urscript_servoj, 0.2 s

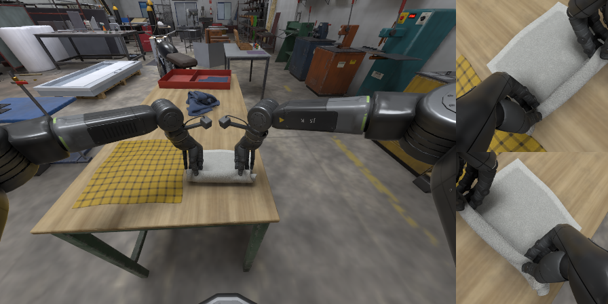R joints 120 23 -116 86 -69 61 -132, 523 -48 857, -49 7 -87, 86 22 -47, 2, tips 17 39 125, 22 56 127, 2 56 126, -12 46 120, -28 49 109. L joints 110 34 -102 89 99 -71 45, 524 106 856, -49 -7 -87, -86 23 46, 3, tips 16 -38 125, 21 -56 126, 4 -56 125, -12 -49 122, -28 -51 109. Torso joints 180. Base. Camera 168 0 1268, 74 -1 -67, -1 -100 0
servoj([2.0940, 0.3945, -2.0313, 1.5063, -1.2098, 1.0629, -2.3076]) # right
rq_move(250) # right
set_thumb([0.017, 0.039, 0.125]) # right
set_index([0.022, 0.056, 0.127]) # right
set_middle([0.002, 0.056, 0.126]) # right
set_ring([-0.012, 0.046, 0.120]) # right
set_little([-0.028, 0.049, 0.109]) # right
servoj([1.9231, 0.5909, -1.7748, 1.5574, 1.7356, -1.2429, 0.7836]) # left
rq_move(247) # left
set_thumb([0.016, -0.038, 0.125]) # left
set_index([0.021, -0.056, 0.126]) # left
set_middle([0.004, -0.056, 0.125]) # left
set_ring([-0.012, -0.049, 0.122]) # left
set_little([-0.028, -0.051, 0.109]) # left
set_torso([0.180])
set_base([0.000, 0.000, 0.0000])

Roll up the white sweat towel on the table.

servoj([2.0189, 0.3370, -1.9876, 1.3015, -1.0877, 1.2025, -2.4501]) # right
rq_move(255) # right
set_thumb([0.022, 0.085, 0.098]) # right
set_index([0.018, 0.026, 0.112]) # right
set_middle([0.004, 0.043, 0.119]) # right
set_ring([-0.012, 0.045, 0.119]) # right
set_little([-0.028, 0.050, 0.109]) # right
servoj([1.8834, 0.5092, -1.7519, 1.3534, 1.8519, -1.3533, 0.6620]) # left
rq_move(255) # left
set_thumb([0.021, -0.080, 0.100]) # left
set_index([0.019, -0.030, 0.114]) # left
set_middle([0.005, -0.044, 0.119]) # left
set_ring([-0.013, -0.049, 0.121]) # left
set_little([-0.028, -0.050, 0.109]) # left
set_base([0.000, 0.000, -0.0001])
